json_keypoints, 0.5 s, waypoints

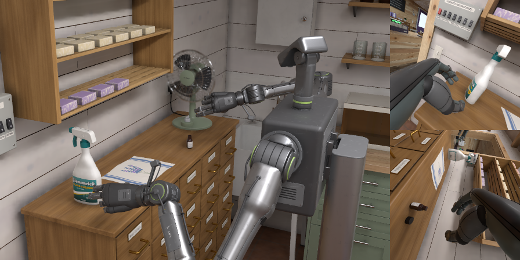R 558 -411 170, 88 -19 -43, 28 95 14, 54, tips 18 19 148, 28 89 149, 7 91 149, -12 48 79, -26 46 71. L 590 326 94, 66 -57 -48, -71 -69 -15, 56, tips 18 -19 148, 28 -92 149, 7 -92 149, -12 -47 79, -26 -46 71. Camera -201 1529 814, 36 -87 -33, -92 -39 2
{"right": {"points": [452.2, -388.4, 221.4, 547.9, -446.3, 164.4, 568.2, -376.4, 175.0], "thumb": [18.1, 18.9, 148.2], "index": [28.0, 89.2, 149.4], "middle": [7.4, 91.4, 149.1], "ring": [-11.6, 48.0, 79.0], "little": [-25.5, 46.0, 71.3]}, "left": {"points": [510.5, 395.1, 152.6, 562.7, 300.1, 88.6, 616.6, 352.2, 100.3], "thumb": [18.1, -18.7, 148.2], "index": [28.0, -92.5, 149.4], "middle": [7.4, -92.3, 149.1], "ring": [-11.9, -47.5, 79.1], "little": [-25.5, -46.0, 71.3]}}

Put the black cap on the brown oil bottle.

{"right": {"points": [480.2, -400.3, 217.9, 554.9, -451.4, 132.9, 581.0, -394.9, 145.8], "thumb": [18.1, 22.5, 148.2], "index": [28.0, 86.9, 149.4], "middle": [7.4, 87.1, 149.1], "ring": [-11.6, 48.0, 78.0], "little": [-25.5, 47.0, 70.3]}, "left": {"points": [520.2, 241.9, 153.0, 526.7, 145.9, 74.7, 586.9, 159.1, 89.0], "thumb": [18.1, -21.6, 148.2], "index": [28.0, -88.9, 149.4], "middle": [7.4, -88.9, 149.1], "ring": [-11.9, -48.5, 78.9], "little": [-25.5, -47.0, 71.3]}}
